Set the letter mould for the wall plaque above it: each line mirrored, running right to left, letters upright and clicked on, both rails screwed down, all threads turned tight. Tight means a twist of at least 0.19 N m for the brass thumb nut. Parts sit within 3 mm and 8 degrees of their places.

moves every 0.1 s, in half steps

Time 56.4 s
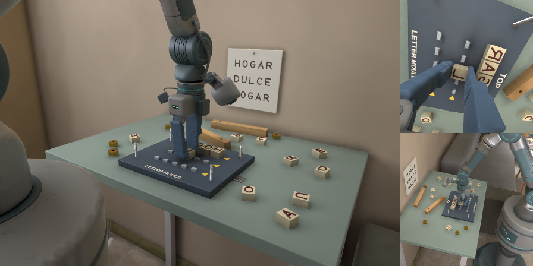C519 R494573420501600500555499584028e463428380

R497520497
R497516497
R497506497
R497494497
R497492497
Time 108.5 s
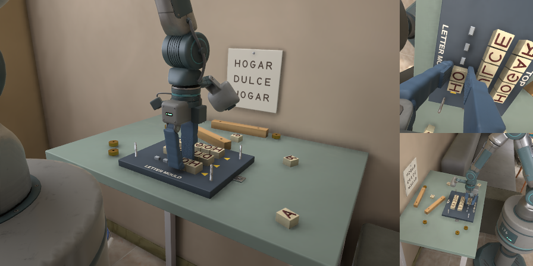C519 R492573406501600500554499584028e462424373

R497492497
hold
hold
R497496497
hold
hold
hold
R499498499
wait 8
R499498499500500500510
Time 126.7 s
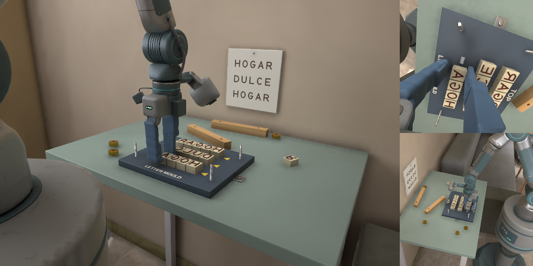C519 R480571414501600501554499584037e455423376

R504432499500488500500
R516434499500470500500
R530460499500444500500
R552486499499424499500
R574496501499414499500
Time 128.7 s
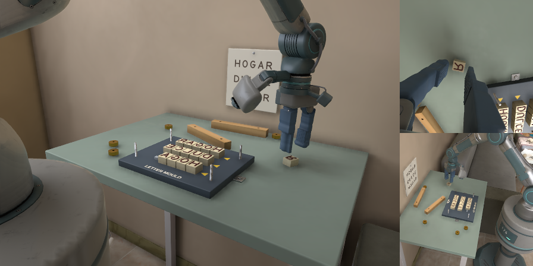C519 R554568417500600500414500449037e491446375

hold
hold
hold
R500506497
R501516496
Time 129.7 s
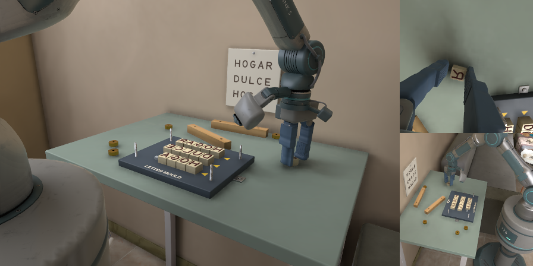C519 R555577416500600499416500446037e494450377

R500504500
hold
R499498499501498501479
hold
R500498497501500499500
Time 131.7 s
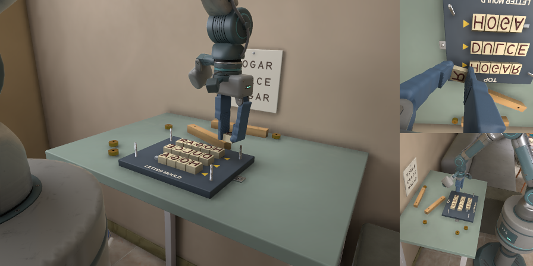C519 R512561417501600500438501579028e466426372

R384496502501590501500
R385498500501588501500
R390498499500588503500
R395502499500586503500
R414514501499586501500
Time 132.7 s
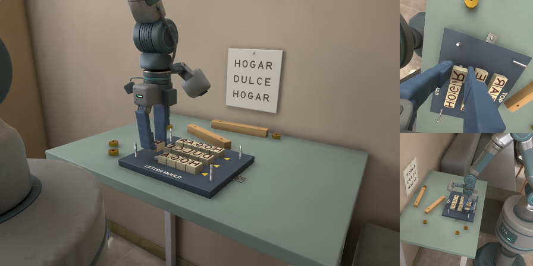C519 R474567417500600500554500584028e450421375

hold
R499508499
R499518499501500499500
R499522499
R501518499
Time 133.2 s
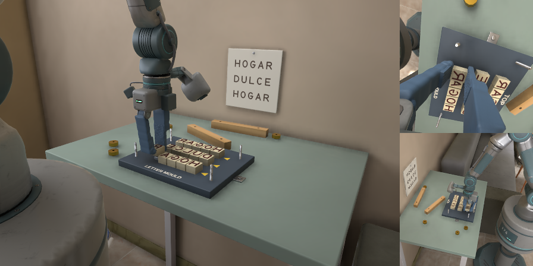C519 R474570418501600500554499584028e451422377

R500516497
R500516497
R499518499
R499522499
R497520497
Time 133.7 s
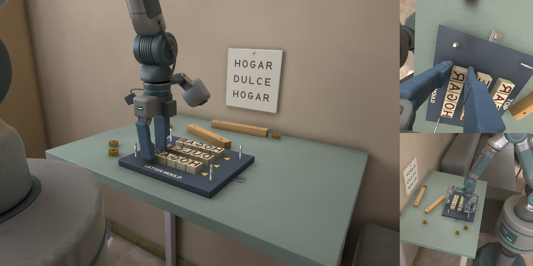C519 R474573418501600500554499584028e453424380

R497518497
R497508497
R497496497
R497494497
hold
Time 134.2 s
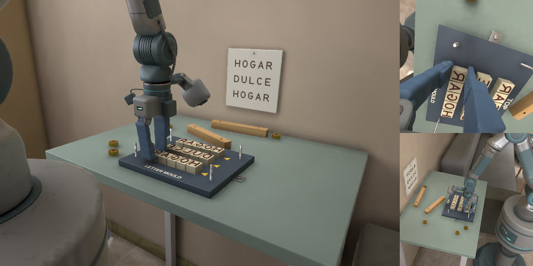C519 R474573418501600501554499584028e453424380

R497494497500502500500
hold
hold
hold
R499498499500500500500
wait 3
R499498499500500500510
R499498499500500500509
hold
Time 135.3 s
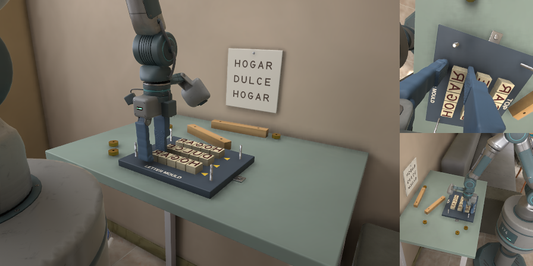C519 R474573418501600501554499584038e453424380

hold
R499490496
R499474499
R500458500
R500448500
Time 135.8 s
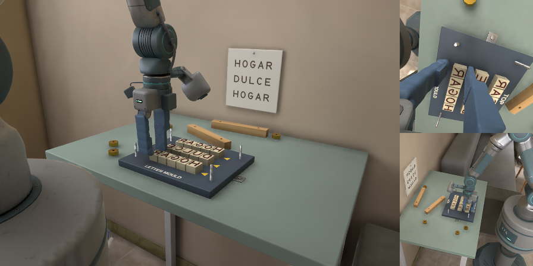C519 R474568418501600501554499584037e451422377

R506454506500502500496
R518472524500506500500
R535490547500510500500
R554498573500516500500
R567498588500522500500
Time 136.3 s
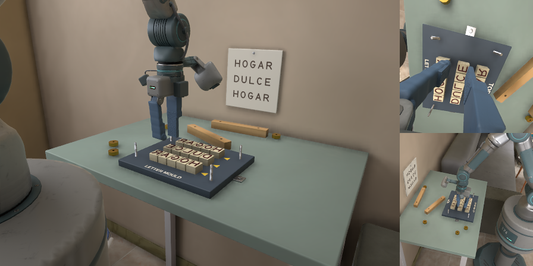C519 R483563429501600500561499579033e452423378

R574498598500526500500
R575498600500528500500
R577500601501528499500
R573506597501526499500
R566518590501522499500
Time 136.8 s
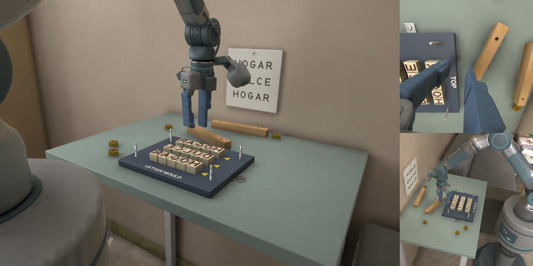C519 R502564455500600499578501563033e463437392

R553526571503516500500
R533526546
R515516521501504499500
R503506506
R500498500501500499500
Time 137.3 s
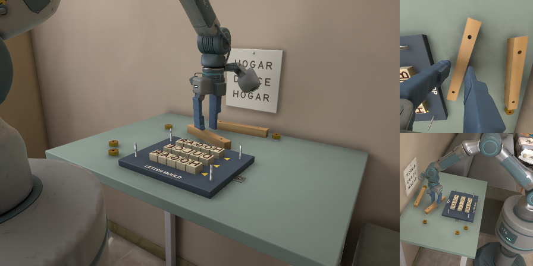C519 R508569464500600499582501558033e468448400

hold
hold
R499508499
R499518499
R499528499
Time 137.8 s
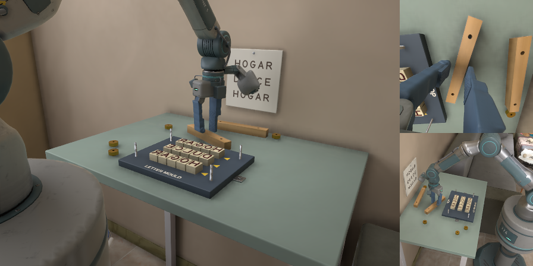C519 R508572464500600499581500558033e468448400

R499528499
R499524499
R497518497501500499500
R497510497
R497502497
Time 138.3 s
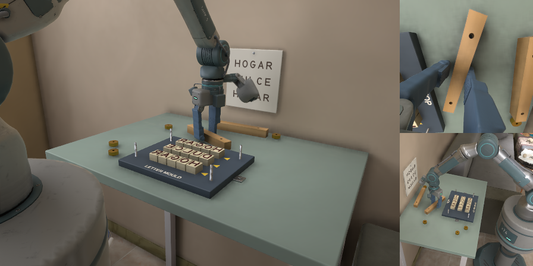C519 R508578464501600500581500558033e469451402

R499498499
R500498497500500500479
hold
hold
hold
hold
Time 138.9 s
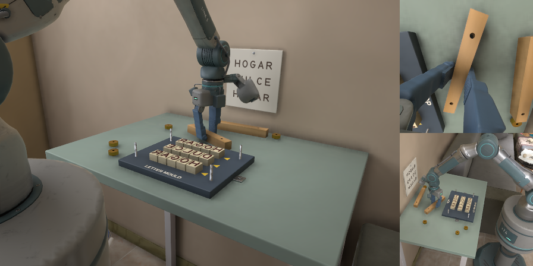C519 R508578464500600500581500558024e469452402

hold
R493480496500492500500
R485462490500478500500
R468432478500450500500
R449416463500426500500
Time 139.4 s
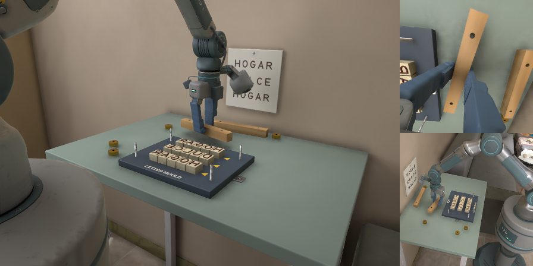C519 R504569461501600500565500576024e467446399

R430418448500406500500
R413438437499398501500
R406466433499394501500
R403486433499392501500
R405498431499392501500
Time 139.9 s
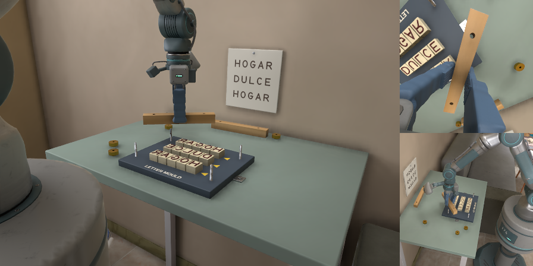C519 R482559446501600501480500598024e453428386

R407500434499392501500
R419506443499396501500
R435512454497406503500
R459514470497434503500
R478510483499462501500
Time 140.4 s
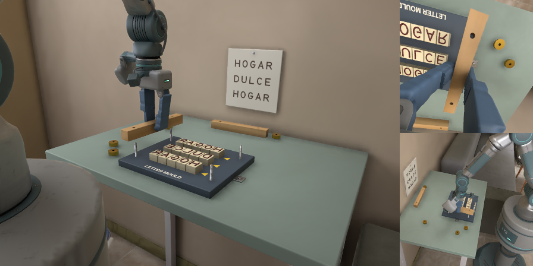C519 R466561434500600500418500557024e445422380

R492504491500484500500
hold
hold
hold
R500500500500500500500
R501506501
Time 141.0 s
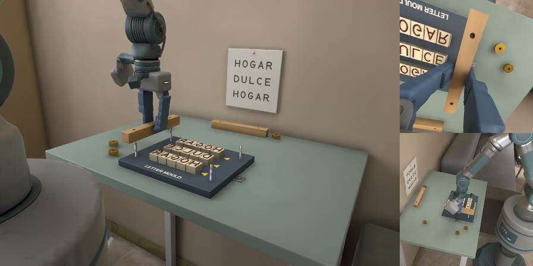C519 R466562434500600500416500554024e445422380

R501508501
R501510499
R500508497
R499510496
R499508499
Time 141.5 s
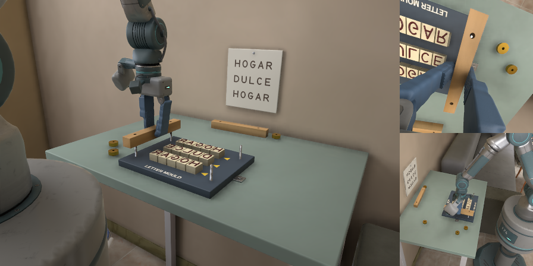C519 R466565434500600500416500554024e446424383

R499510499
R499510499
R497510497
R499508499
R499508499
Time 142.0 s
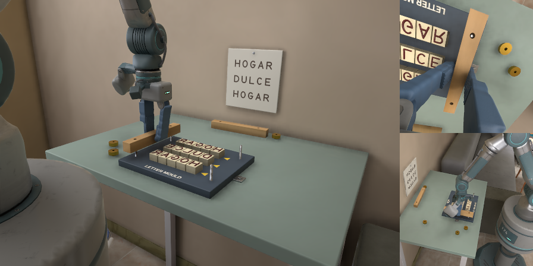C519 R466569434500600500416500554024e446425385

R500508497
R500510497
R499510499
R499510499
R497508497
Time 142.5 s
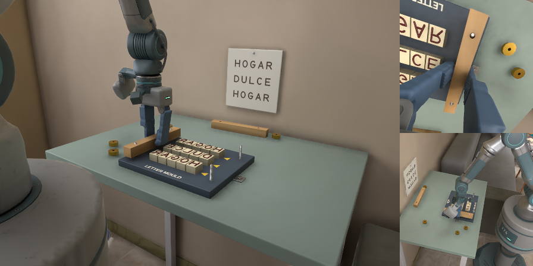C519 R466572434500600500416500554024e447427387

R499508496
R499508499
R499506499
hold
hold
R500500497500498500510
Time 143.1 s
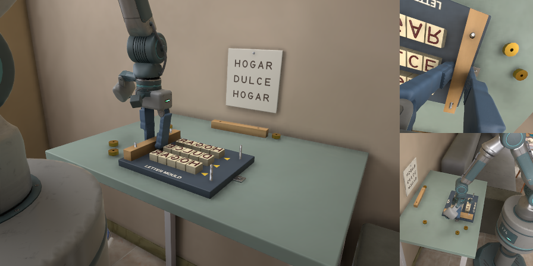C519 R466573434500600500416500554024e448428388

R500500497500498500509
hold
hold
R497494497
R496480499
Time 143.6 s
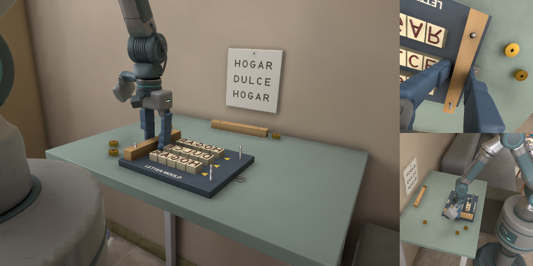C519 R466573434500600500415500553033e448428388

R497458500
R499432501
R506426503500496500500
R518446513500488500500
R542476529501476499500
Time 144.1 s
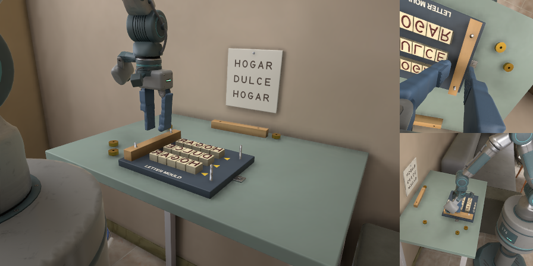C519 R468560435500600500413500550033e445422380

R569494547503458497500
R587498560504442496500
R597496567504430496500
R601496569506424494500
R602498570506422492500
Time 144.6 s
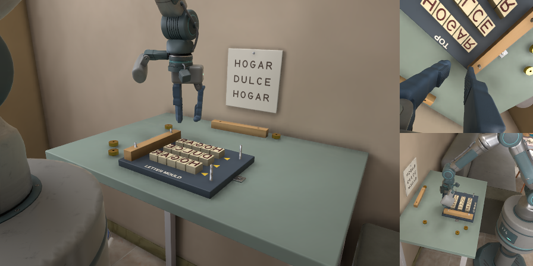C519 R489560451502600504400502502033e455430387

R602498570504420490500
R601498572503418489500
R601498572503418489500
R602502570503420489500
R598512566503426489500
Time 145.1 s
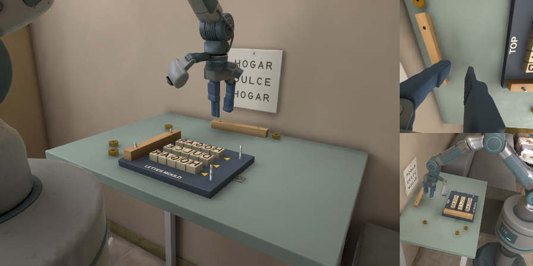C519 R515560470504600508423509437033e468445397

R586532559503436489500
R565544546504452490500
R541540527503472492500
R518524513501486496500
R503508503
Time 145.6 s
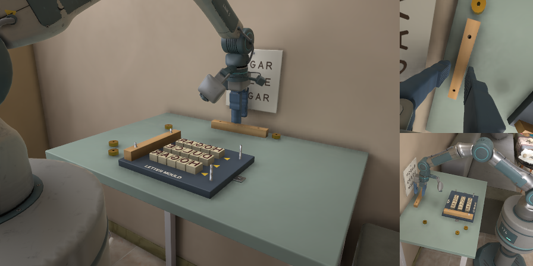C519 R530569480506599511452513413033e477461404

hold
hold
R499498499
hold
R500506497
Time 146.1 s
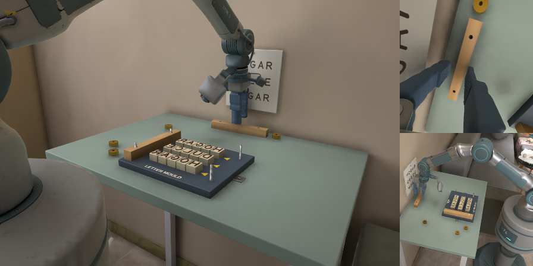C519 R530569481507599512453513413033e477461404

R500514497
R499524496
R500528497
R500526497
R500520500501502499500
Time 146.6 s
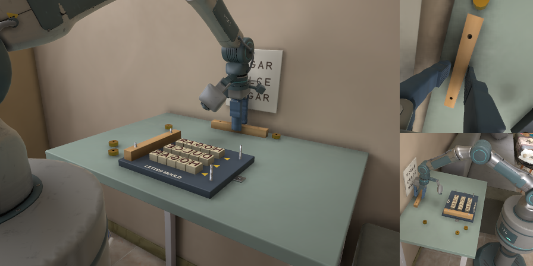C519 R530575480506599512452513413033e478464405

R499510499
R499504499
hold
hold
R499496499500498500479
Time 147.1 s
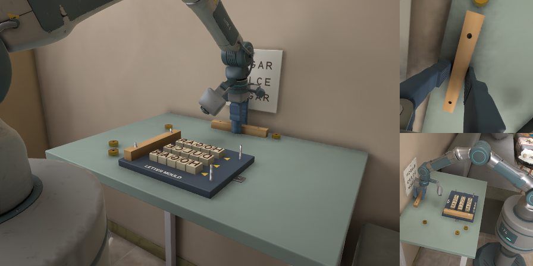C519 R531578481507599512452514414033e478465406

hold
R497496497500500500500
hold
hold
hold
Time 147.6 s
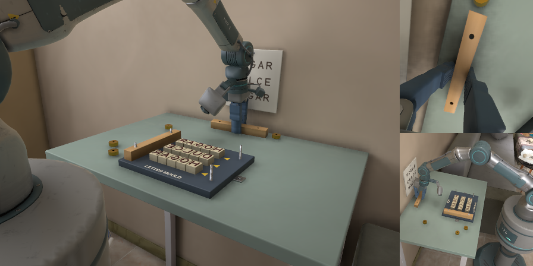C519 R530577481507599512452514413024e478465406

R496482490500504500500
R495464477500510500500
R488434448499524501500
R480416414499540504500
R471426388499560504500
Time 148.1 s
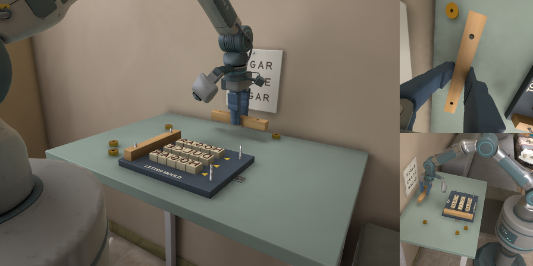C519 R528565468508599510435513425024e475453399

R469454374496574504500
R467482370493582504500
R469492368494584503500
R467498367496586501500
R467498367497588500500
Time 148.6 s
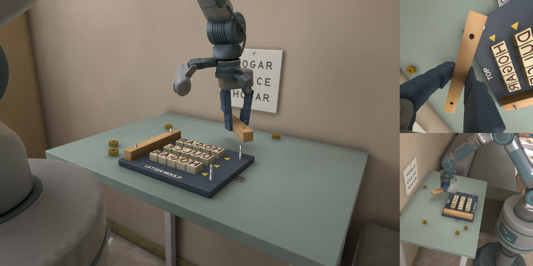C519 R520561436510599501401510487024e469434383

R469498368497588497500
R469496371497584497500
R472496379499574496500
R474496394499562496500
R481498426499542496500
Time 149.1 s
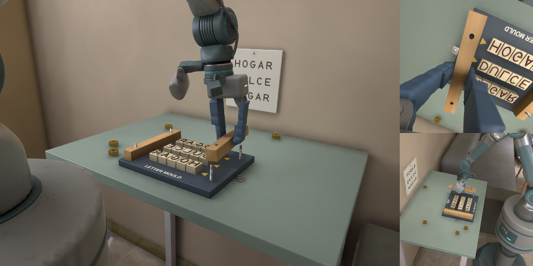C519 R513561407512599494414513548024e464424370

R489498460499522499500
R496498484
hold
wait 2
R500500497
R500504494500502500500
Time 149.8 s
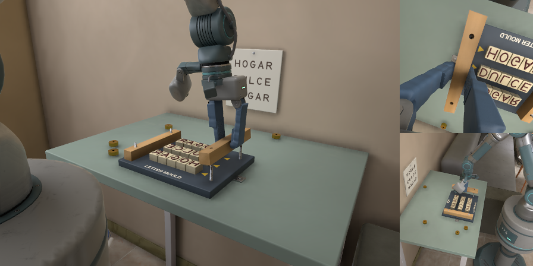C519 R513562404512599492416514553024e464422368

R501506493
R500508494
R499508496
R497510497
R499508499
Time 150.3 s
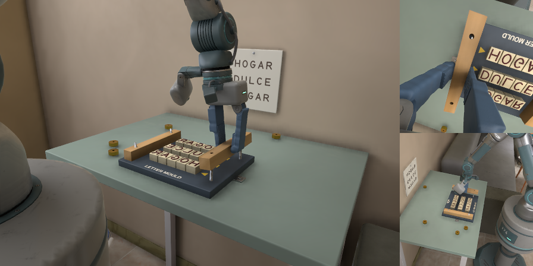C519 R513564403512599492417514554024e465423369

R499514499
R499498499500500500500
hold
hold
hold
hold
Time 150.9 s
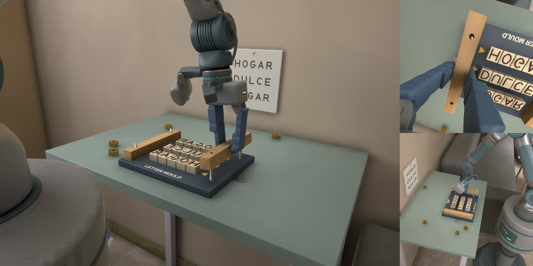C519 R513564403512599492417514554024e465424369

hold
hold
R497496497500500503500
hold
R500498497500500503500
R500504497
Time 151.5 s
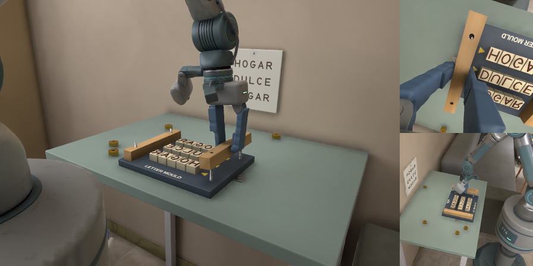C519 R513564403510599492417513554024e465424369

R499508499
R497512497
R499498499500500500500
hold
hold
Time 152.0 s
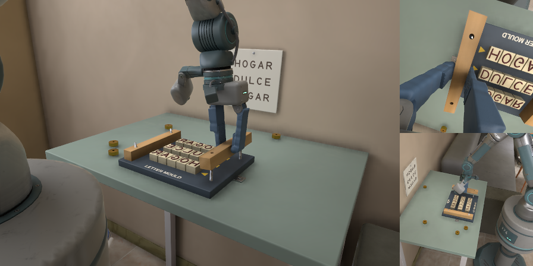C519 R513564403511599493417513554024e465424369

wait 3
R497498497
R496496496499500501500
R496494496
R496498496
R497504497
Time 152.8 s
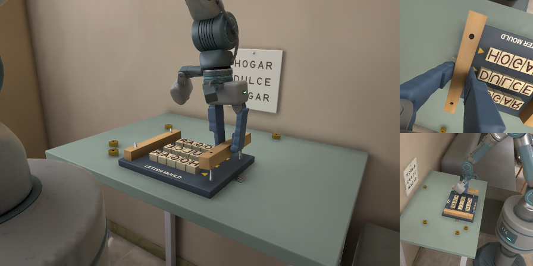C519 R513564403510599492417513554024e465424369

R497510497
R497512497
R499498499500500500500
hold
hold
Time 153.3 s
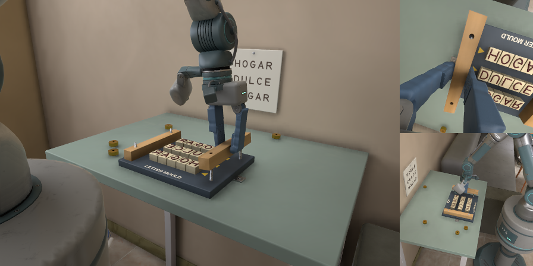C519 R513564403511599492417513554024e465424369

hold
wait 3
R500496497500502503500
R501494496
R501498496
R500504497
